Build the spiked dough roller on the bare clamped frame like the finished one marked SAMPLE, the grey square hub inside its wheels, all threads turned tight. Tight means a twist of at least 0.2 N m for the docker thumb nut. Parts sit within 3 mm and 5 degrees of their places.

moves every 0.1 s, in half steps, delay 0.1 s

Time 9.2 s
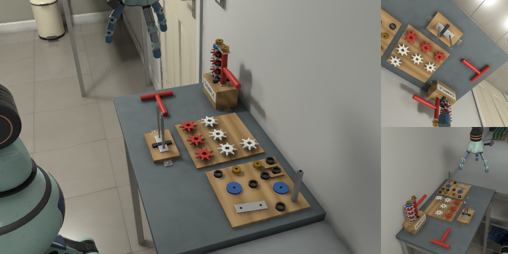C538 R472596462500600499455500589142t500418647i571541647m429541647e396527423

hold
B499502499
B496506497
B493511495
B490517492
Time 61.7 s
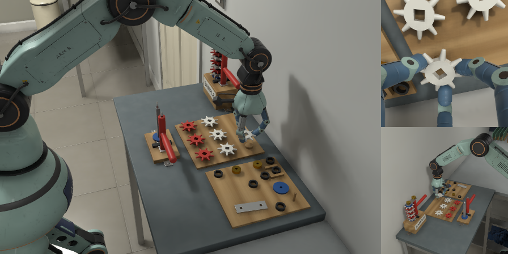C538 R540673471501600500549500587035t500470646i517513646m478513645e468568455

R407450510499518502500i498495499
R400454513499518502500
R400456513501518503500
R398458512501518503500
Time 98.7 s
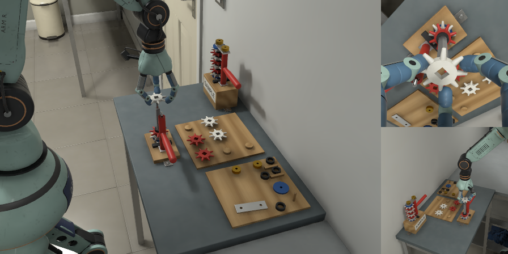C538 R477648479501600500579499561042t500471647i524514646m475516646e417530447

hold
R500500500500498500500
R502502501500494500500
R502506501500492500500
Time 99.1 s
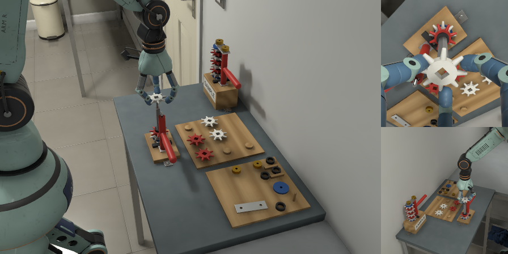C538 R477648479501600500579499562042t500472647i524514646m475516646e417530447

R502514501
R500522500
R498528499
R500530500
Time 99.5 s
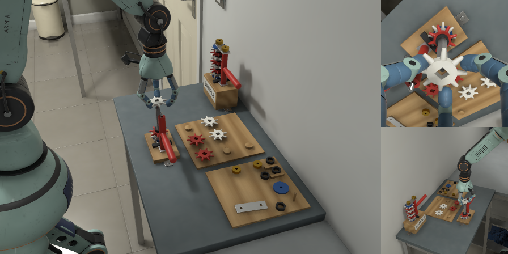C538 R478651479500600500577499564042t500472647i524514646m475516646e419531448

R500526500
R500524500
R500528500
R500536500500502500500
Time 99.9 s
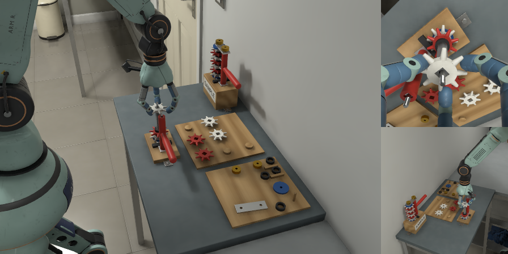C538 R478657479500600500577499564042t500472647i524514646m475516646e423533450

R498550499500504500500
R498562499501506498500
R500558500
R501542498498502499500t500504499i500499500m502496499
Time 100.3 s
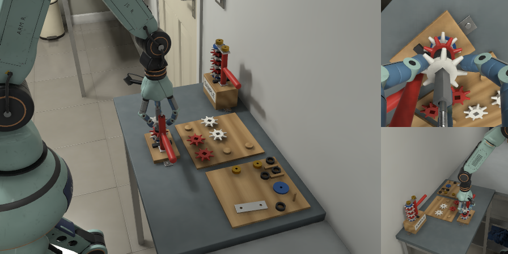C538 R477669479501600500579499562042t500472647i524515646m475516646e430536454

R499522497t500501500m501499500
R500508500500502500500t500499500i501501500m499500500
Rt500497500i503502500m497501500
Rt500496500i504502500m496501500
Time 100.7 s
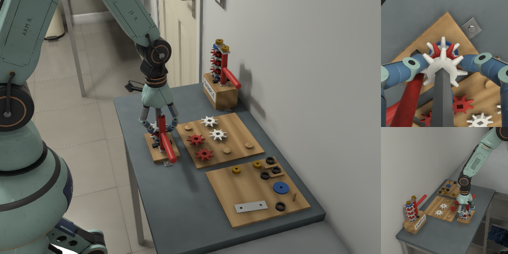C538 R478673478501600500580500561044t500470647i525515646m474517647e434539456

Rm497501500
Rm499500500
Rm500499500
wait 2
R500474500
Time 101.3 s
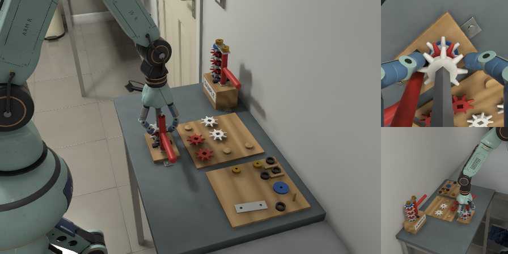C538 R478673478501600500580499561050t500467647i528516646m471517647e434539456

R500446500t500506499i496498500m504497500
R498424499
R500410500t500506500i496498500m504497500
R508402495t500504500i496498500m504497500
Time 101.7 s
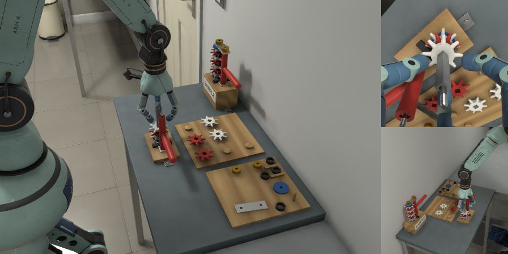C538 R477660478501600500580499561042t500472646i525515646m475515647e427534452

R518410486500498500500t500502499i497498499m503498499
R542446463t500503499i495497499m505497499
R566490444499498502500t500501500i499499500m502499500
R577518437t500502500i498498499m503498499
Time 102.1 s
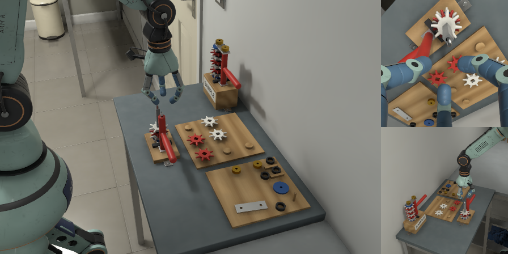C538 R484645473501600501579499561032t500476646i521512646m479512646e418530446

R578530436t500499501i501500501m499501501
R576534434498498499500
R576534434498496499500i501501501
R576534434
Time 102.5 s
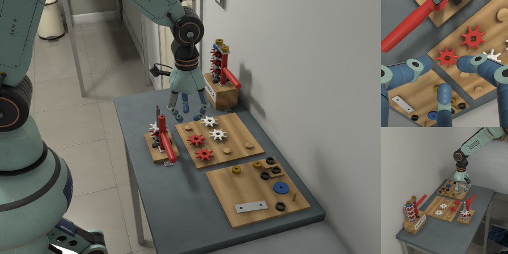C538 R500651459500600500578500563033t500475647i522512647m479512647e431535446

R576536434
R576536434498498499500
R576534434
R578534436499498497500
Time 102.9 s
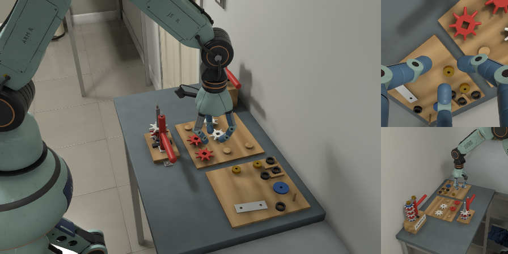C538 R516658445499600500577500564034t500475647i522512647m479512647e445543443

R578534436499498497500
R575534436498498499500
R576536434498498499500
R576536434499498497500
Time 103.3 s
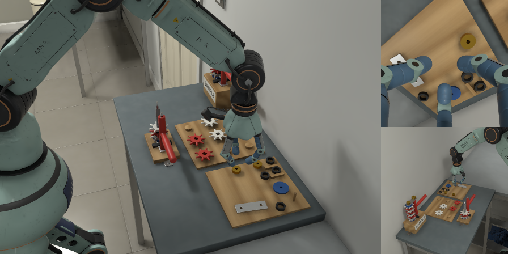C538 R533665430499600500576500565034t500475647i522512647m479512647e459554438

R575534436499498497500
R574534438498498499500
R572532441498498499500
R560528450499498497500
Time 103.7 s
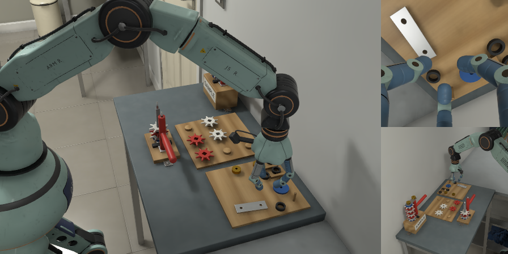C538 R549672416499600500575501566034t500475647i522512647m479512647e471569431

R541520464
R522510480
R508504495
hold
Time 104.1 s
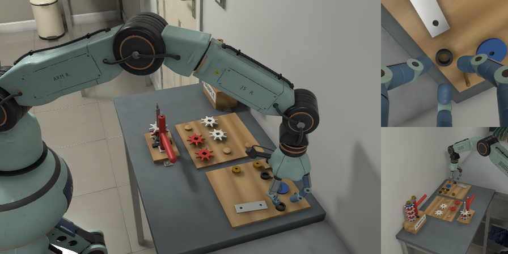C538 R556675410500600500575500567034t500475647i522512647m479512647e477581426

hold
hold
R500518500
R497536501
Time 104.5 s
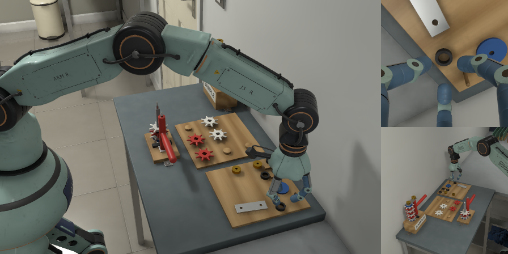C538 R556676410500600500575500567034t500475647i522512647m479512647e477581426

R497542501
R500534500
R500520500
hold
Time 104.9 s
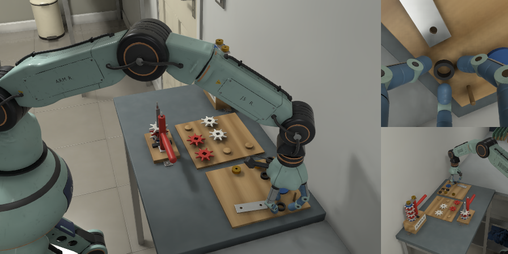C538 R556684410500600500575500567034t500475647i522512647m479512647e479585426

Rt500505500i496498500m505497500
hold
Rt500505500i496497500m505497500
Rt500505500i496497500m505497500
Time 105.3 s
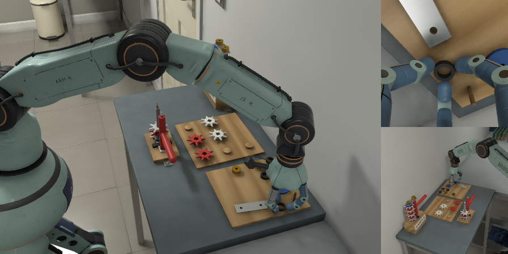C538 R556684410500600500575500567026t500479647i519511647m482510647e479585426

Rt500505500i496497500m505497500
Rt500501500i499500500m501499500
Rt500503498i495498497m505497497
hold
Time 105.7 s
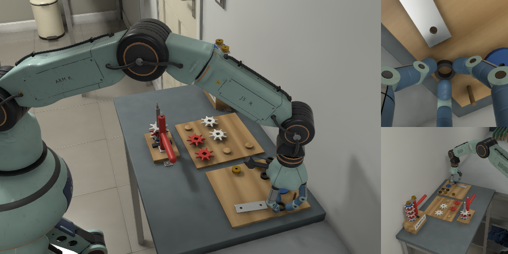C538 R556684410501600500575500567022t500481647i517510647m484509648e479585426

hold
hold
hold
R498480503
R492458509
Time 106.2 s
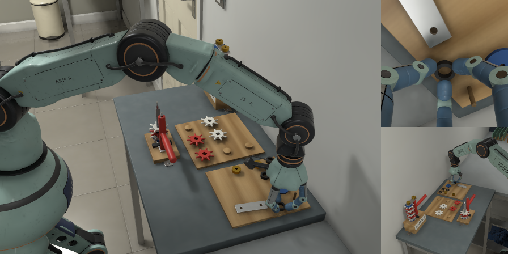C538 R556684410500600500575500567021t500481646i517509646m485509647e479585426

R473440524i496498499
R452438539
R434446553
R423460563
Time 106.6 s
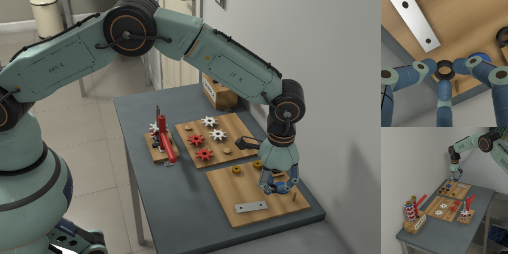C538 R549671416501600500575499567021t500481646i517509647m485509647e473573429

R420466568
R420468568
R420468568
R420470568
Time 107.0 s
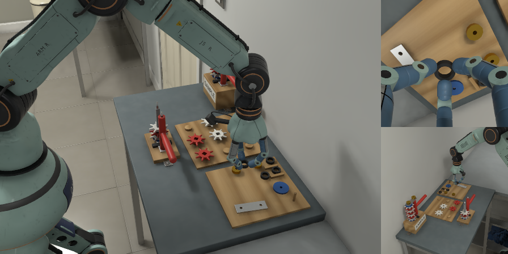C538 R532664431501600500575499567021t500481646i517509647m485509647e460556436

R420470568
R421468566
R421468566
R420468568
